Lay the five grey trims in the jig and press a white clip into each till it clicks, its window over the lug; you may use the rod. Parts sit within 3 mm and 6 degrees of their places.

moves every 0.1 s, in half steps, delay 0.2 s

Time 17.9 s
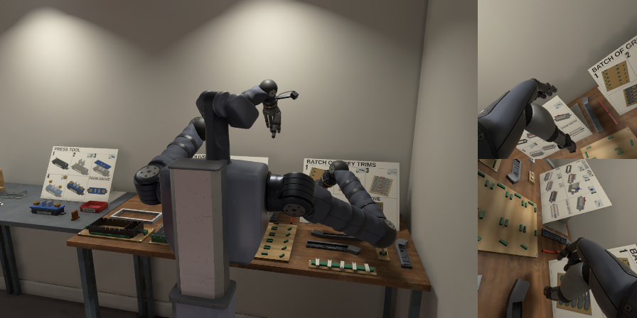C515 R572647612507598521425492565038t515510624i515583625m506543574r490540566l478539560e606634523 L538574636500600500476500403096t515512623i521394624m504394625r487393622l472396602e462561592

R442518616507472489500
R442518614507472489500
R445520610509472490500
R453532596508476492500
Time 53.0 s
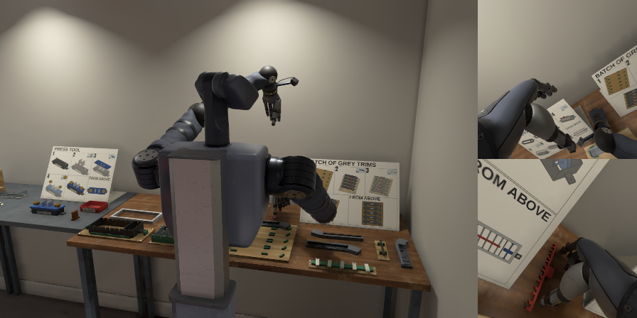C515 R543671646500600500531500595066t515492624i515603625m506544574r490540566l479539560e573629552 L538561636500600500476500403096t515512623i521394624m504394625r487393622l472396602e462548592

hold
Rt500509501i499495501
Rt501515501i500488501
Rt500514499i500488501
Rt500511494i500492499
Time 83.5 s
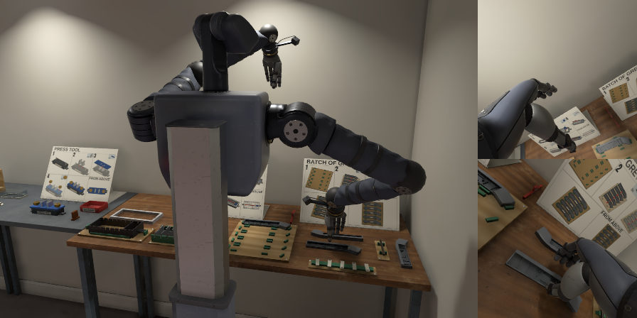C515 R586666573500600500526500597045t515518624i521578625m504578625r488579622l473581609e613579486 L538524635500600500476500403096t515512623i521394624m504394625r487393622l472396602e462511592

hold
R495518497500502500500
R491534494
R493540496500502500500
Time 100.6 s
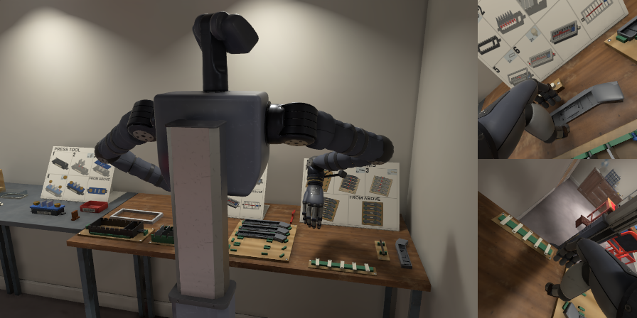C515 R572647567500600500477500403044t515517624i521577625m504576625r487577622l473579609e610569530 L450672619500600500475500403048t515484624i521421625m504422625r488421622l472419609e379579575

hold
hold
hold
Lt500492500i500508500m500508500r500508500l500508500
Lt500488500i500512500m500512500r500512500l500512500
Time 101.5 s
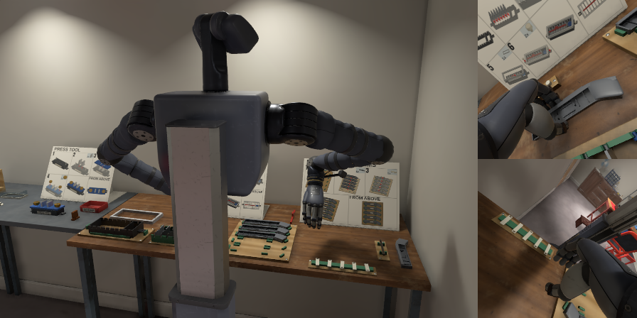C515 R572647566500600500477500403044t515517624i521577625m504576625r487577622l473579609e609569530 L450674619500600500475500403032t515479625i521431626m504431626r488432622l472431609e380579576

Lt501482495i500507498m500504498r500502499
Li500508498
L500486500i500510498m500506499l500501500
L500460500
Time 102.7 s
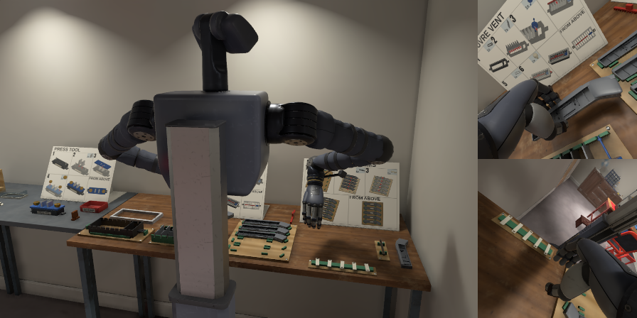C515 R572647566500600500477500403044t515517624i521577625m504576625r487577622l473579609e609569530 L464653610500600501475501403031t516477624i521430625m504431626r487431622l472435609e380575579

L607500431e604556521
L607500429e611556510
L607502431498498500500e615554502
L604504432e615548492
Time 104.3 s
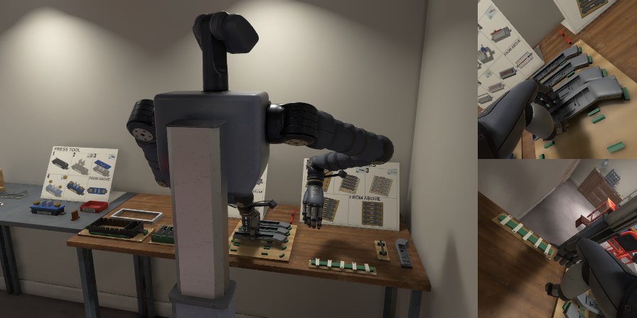C515 R572648566500600500477500403044t515517624i521577625m504576625r487577622l473579609e609569530 L513667578500600500474500403031t515477624i521431625m504431626r487431622l472435609e430603579

L498522500
L500514500
hold
hold
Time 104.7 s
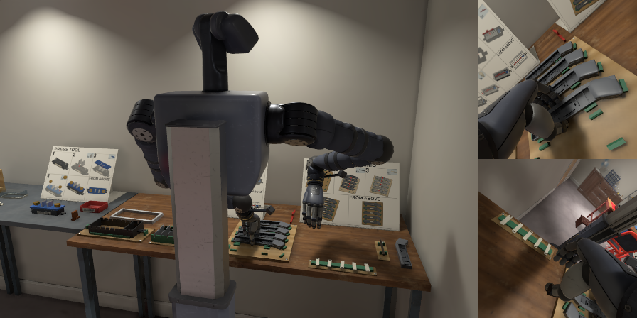C515 R572647566500600500477500403044t515517624i521577625m504576625r487577622l473579609e609569530 L512671578500600501471501404031t515477624i521431625m504431625r487431622l472435609e430603578

L500492500
L500482500
L500476500e499490512
L500478500
L500484500
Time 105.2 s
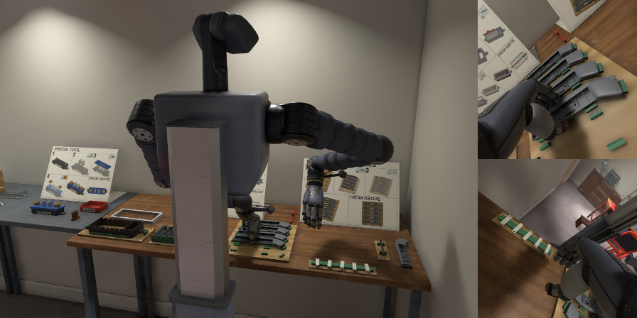C515 R572648567500600500477500403044t515517624i521577625m504576625r487577622l473579609e609569530 L512669578500600500471500404031t515477624i521431625m504431626r487431622l472435609e429603579

hold
hold
hold
L500510500
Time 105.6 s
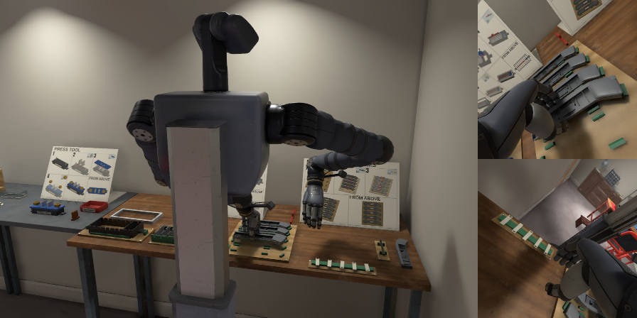C515 R572647567500600500477500403044t515517624i521577625m504576625r487577622l473579609e610569530 L512666578500600501471501404031t515477624i521431625m504431626r487431622l472435609e429602580

L500520498
L500524498
L500520500
L500512500
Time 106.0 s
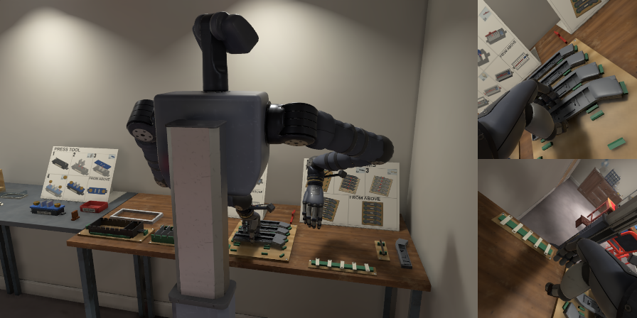C515 R572647567500600500477500403044t515517624i521577625m504576625r487577622l473579609e610569530 L512670578500600501471500404031t515477624i521431625m504431626r487431622l472435609e430603578

hold
hold
hold
R508502500500514500500t500496500i500504500m500505500r500504500l500505500 Lt499492498i499505499m500503499r500501500
R517502498500530500500 Lt501500500i500501500m500501500r500501500
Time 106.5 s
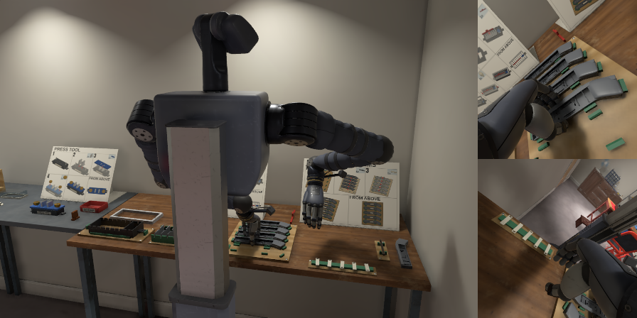C515 R572647566500600500477500403044t515517624i521577625m504576625r487577622l473579609e610569530 L512671578500600501471501404031t515477624i521431625m504431625r487431622l472435609e430604578

R526504494500546500500 Lt500501500i500498500m500498500r500498500l500498500
R533506491500558500500 L500500500500498500500t500502500i501497500m500497500r500497500l500497500
R537506492500566500500 Lt500503500i500496500m500495500r500495500l500495500
R539506493500568500500 L500496500t500505500i500495500m500493500r500493500l500491500
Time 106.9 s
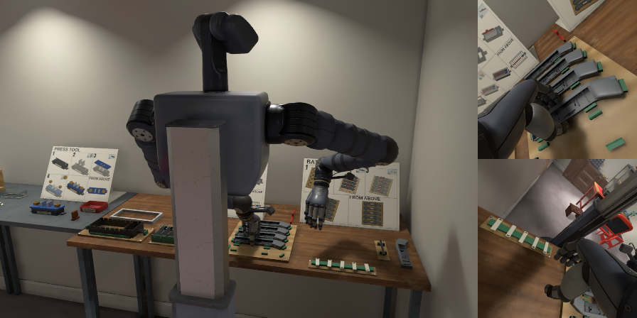C515 R576648566500600500453500412052t515513624i521580625m504581625r487581622l473584609e612569526 L512671578500600501471501404034t515479624i521429625m504430625r487430622l472434609e430604578

R537506492502568500500e521484445 L500474500t500504500r500495500l500489500
R537506492502566500500e519482445 L496446501t500501500m500497500
R537506492500566500500e517482446 L482428506
R537506492500566500500e515482446 L462422514m500501500e462466532
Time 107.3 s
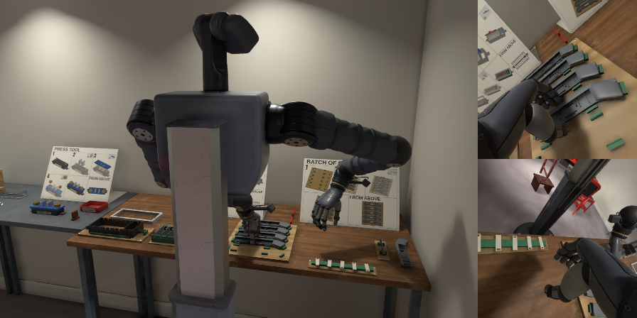C515 R584650564500600500416500445052t515513624i521580625m504581625r487581622l473584609e616567515 L512667578500600501472501404044t515483624i521424625m504423625r487423622l472423609e430603578

R537506492500566500500e513480446 L433436523e431460529
R537506492502568500500 L408454532e405456521
R535506492502568500500 L391472536e387454508
R535504492500566500500 L386480537e380448496
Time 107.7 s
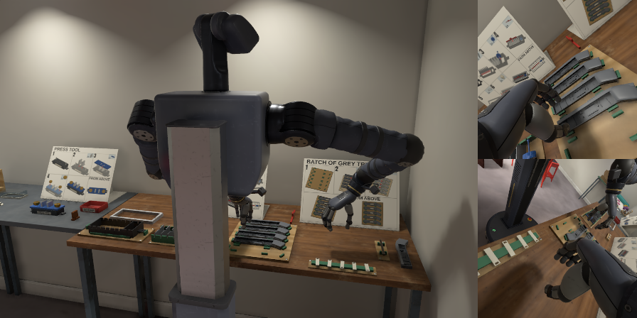C515 R593651563500600500400500499052t515513624i521580625m504581625r487581622l473584609e620562501 L499652583500600501472501404044t515482624i521424625m504424625r487423622l472421609e415594585

R537504492500566500500 L389484535e382444486
R537506492502566500500 L397486535e392440480
R537508492502566500500 L417490528
R537506492500566500500 L442492517
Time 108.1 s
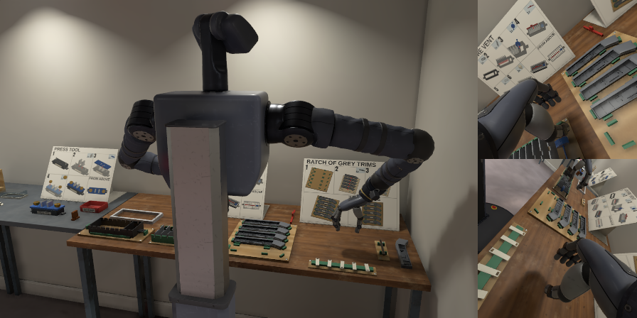C515 R600652561500600499409500541052t515513624i521580625m504581625r487581622l473584609e621558493 L478648589500600501472501404044t515482624i521424625m504424625r487423622l472421609e396586583

R537506492500568500500 L471496510
R539506493500568498500
R537508492500566498500
R535506492500562500500
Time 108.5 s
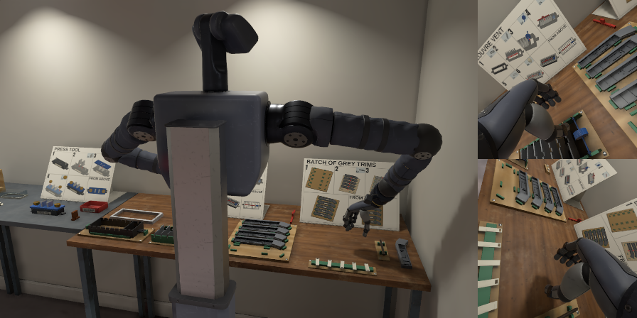C515 R609654560500600500445500584052t515513624i521580625m504581625r487581622l473584609e621552484 L468647593500600500472501404044t515482624i521424625m504424625r487423622l472421609e383578579

R526504494500546500500
R515502497500528498500
R508502500500518498500
R507502497500514500500
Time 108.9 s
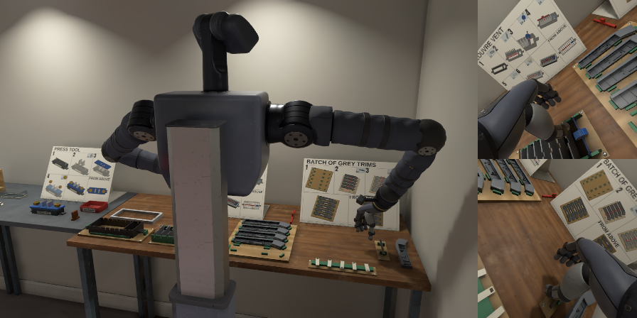C515 R615655558500600500476500597052t515513624i521580625m504581625r487581622l473584609e621550481 L468647593500600500472501404044t515482624i521424625m504424625r487423622l472421609e383578579

R509500498500514500500
R511500498500516500500
R509502498500516500500
R509502498500516500500
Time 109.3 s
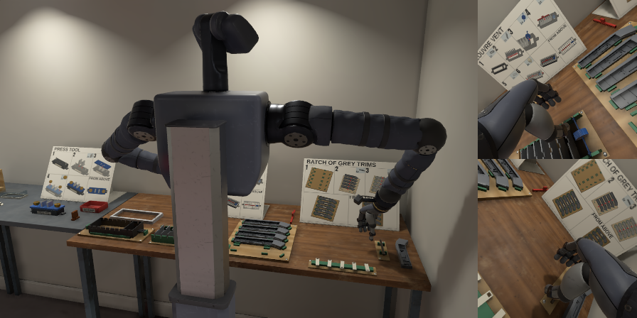C515 R616655558500600500487500599052t515513624i521580625m504581625r487581622l473584609e621549481 L468647593500600500472500404044t515482624i521424625m504424625r487423622l472421609e383578579

R509500498500518500500
R509502498500520500500
R509502496500520500500
R511502498500520498500
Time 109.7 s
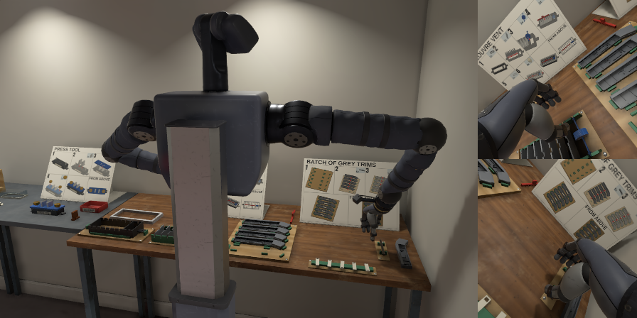C515 R619655558499600500501500600052t515513624i521580625m504581625r487581622l473584609e621549480 L468647593500600500472500404044t515482624i521424625m504424625r487423622l472421609e383578579

R513500499500522498500
R510502500500520500500
R511502498500520500500
R517502496500534500500
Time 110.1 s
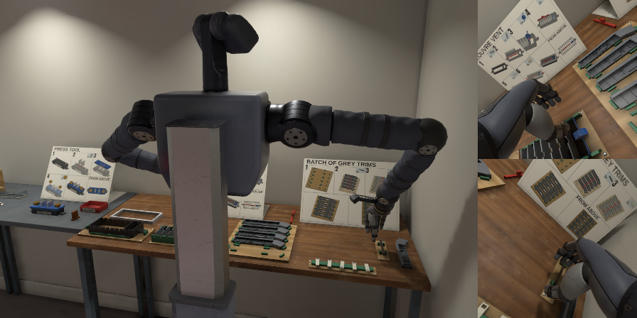C515 R621656557500600500514500599052t515513624i521580625m504581625r487581622l473584609e621549480 L468647593500600500472500404044t515482624i521424625m504424625r487423622l472421609e383578579

R528504494500554500500
R536506494500564500500
R538506495500568500500
R537506492500568500500
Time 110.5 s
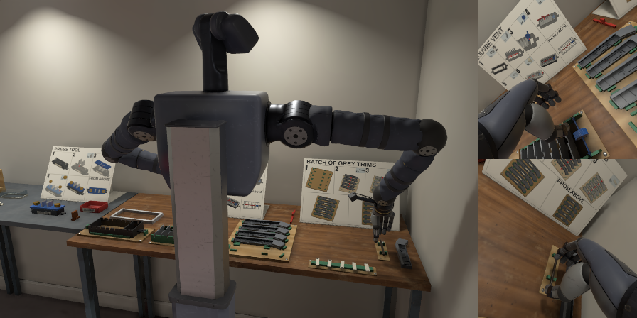C515 R626657556500600500548500588052t515513624i521580625m504581625r487581622l473584609e621550480 L468647593500600501472501404044t515482624i521424625m504424625r487423622l472421609e383578579

R535506492500568500500
R537506492498568500500
R536506494498568500500
R537508492499566498500
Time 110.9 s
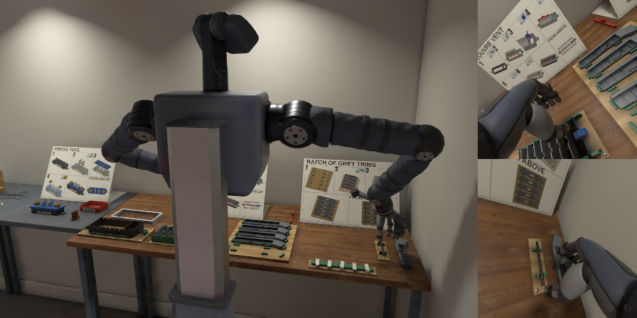C515 R635658555499600500585500553052t515513624i521580625m504581625r487581622l473584609e621555482 L468647593500600501472501404044t515482624i521424625m504424625r487423622l472421609e383578579

R536510494500566498500e493542519
R536512494500566500500
R535516492498566501500
R530524495498556500500
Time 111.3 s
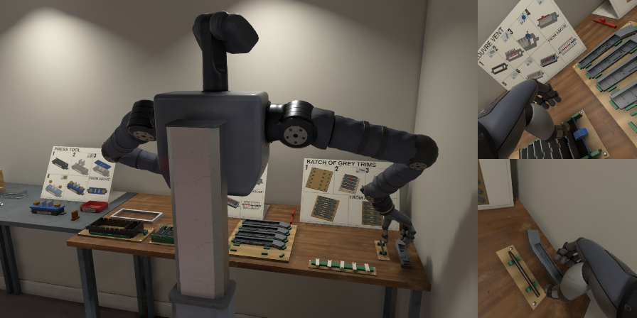C515 R643660553500600501600500506052t515513624i521580625m504581625r487581622l473584609e619563487 L468647593500600501472501404044t515482624i521424625m504424625r487423622l472421609e383578579

R521534497500542500500
R513528497500524498500
hold
hold
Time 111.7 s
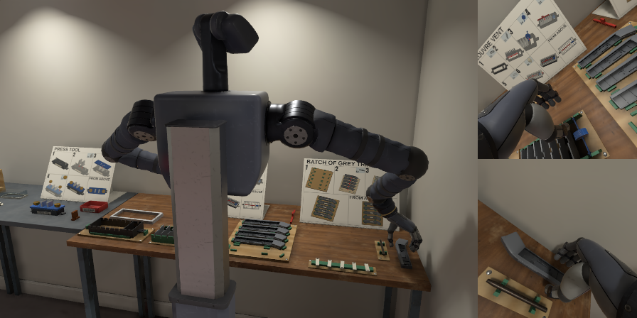C515 R647665552499600500597501474052t515513624i521580625m504581625r487581622l473584609e618570492 L468647593500600500472500404044t515482624i521424625m504424625r487423622l472421609e383578579

hold
R503516505
R506532510500498500500
R504538507
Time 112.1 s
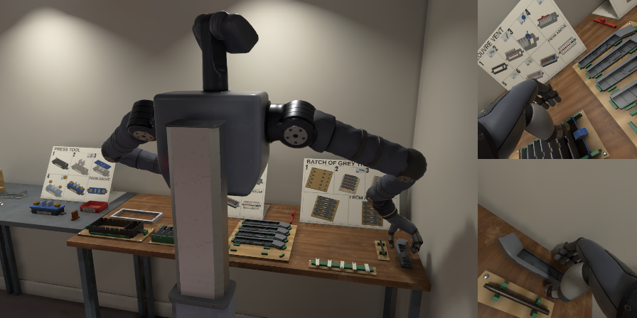C515 R648667552500600500596500473052t515513624i521580625m504581625r487581622l473584609e617573493 L468647593500600501472501404044t515482624i521424625m504424625r487423622l472421609e383578579

R504534501
R500520498
R498506500
hold
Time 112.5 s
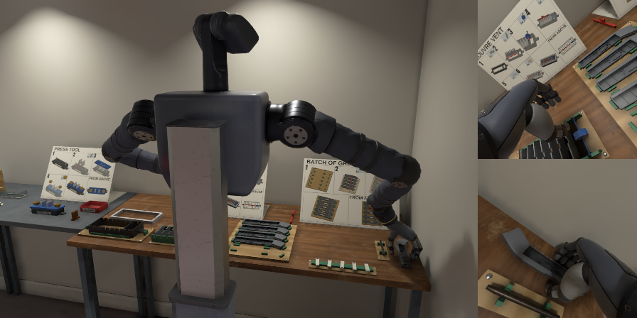C515 R649674553500600500597500474052t515513624i521580625m504581625r487581622l473584609e615577496 L468647593500600500472500404044t515482624i521424625m504424625r487423622l472421609e383578579

hold
Rt500505500i500496500m500496500r500495500l500497500
Rt500513500i500488500m500488500r500488500l500489500
Ri500488500r500488500
Rt500512500i500488500m500488500l500490500
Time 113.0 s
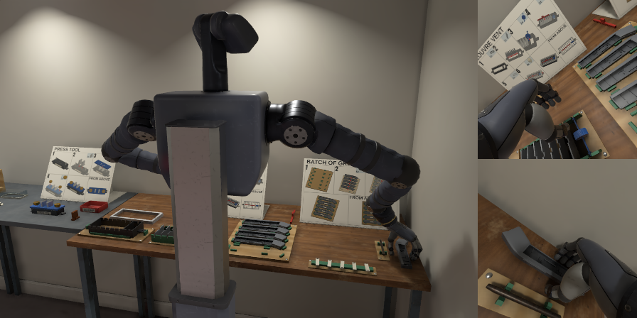C515 R649674553500600500597500474052t515513624i521580625m504581625r487580622l473583609e615577496 L468647593500600500472500404044t515482624i521424625m504424625r487423622l472421609e383578579

Rt501503499i500499499m500500499r500496499
Rt501509497i499497498m500501499
Rt502516496i499494498m501500499
Rt501517496i499492498m501497499
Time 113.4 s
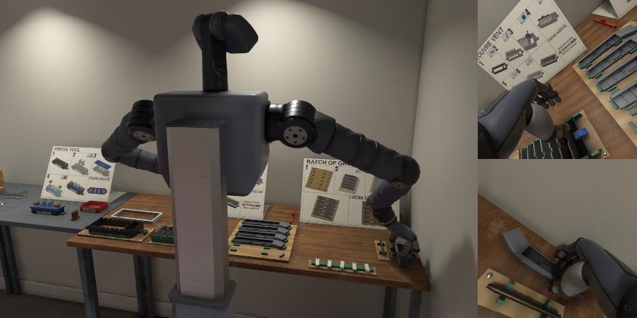C515 R648674553500600500597500474033t514522625i522570626m504569626r487568622l472570610e615577496 L468647593500600500472501404044t515482624i521424625m504424625r487423622l472421609e383578579

R500496500i500490498m500496499l500498500
R498472500500498500500i500489498m500495499
R494446501500492500500m500496499r500497499
R473438502500472500500
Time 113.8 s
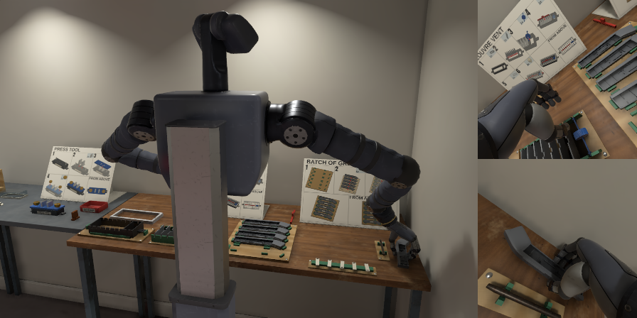C515 R648674553500600500597500474031t515524624i521571625m504570625r487569622l472569610e615577496 L468647593500600500472500404044t515482624i521424625m504424625r487423622l472421609e383578579

R448446502500452502500
R436466503500438502500
R431484506500432500500
R429496506500432500500
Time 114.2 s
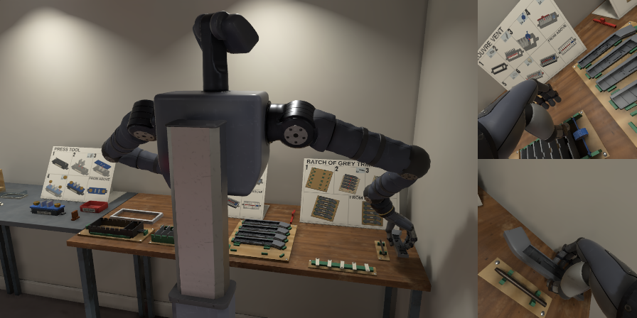C515 R643662554500600500600500493031t515524624i521570625m504570625r487568621l472568610e618568489 L468647593500600500472500404044t515482624i521424625m504424625r487423622l472421609e383578579

R429500506500432502500
R429500506501430502500
R429498504502430500500
R429500504500432500500
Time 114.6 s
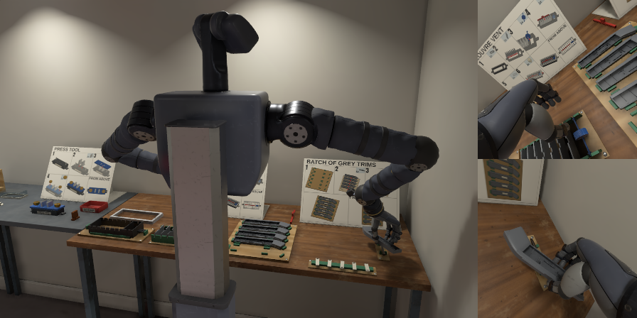C515 R626660555500600499588500548031t515524624i521570625m504570625r487568621l472568610e620559483 L468647593500600500472500404044t515482624i521424625m504424625r487423622l472421609e383578579

R429500506500432502500t499516496r501499500
R431500506500432502500
R431500506501432502500
R431500506502432500500
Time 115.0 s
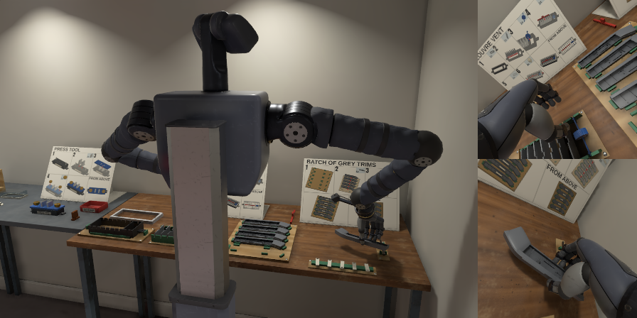C515 R610660556500600499552501585031t515524624i521570625m504570625r488569621l472568610e620556481 L468647593500600500472500404044t515482624i521424625m504424625r487423622l472421609e383578579

R429500506502432500500
R429498506500432502500
R431500506500432502500
R437500506500438502500
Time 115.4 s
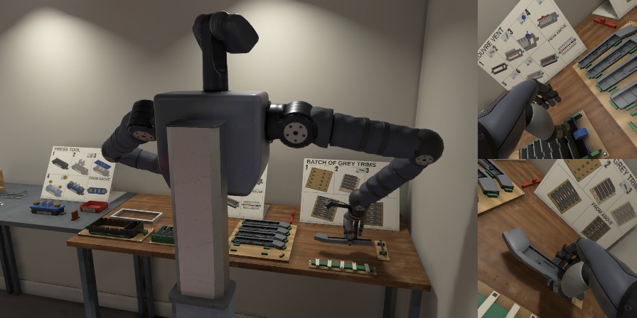C515 R595660557500600500504500600031t514524624i521570625m504570625r488569622l472568610e620557481 L468647593500600501472501404044t515482624i521424625m504424625r487423622l472421609e383578579

R441500505500444500500
R445498506502448500500e506494545
R450498504501452502500e507484555
R453498505500452500500e505482565
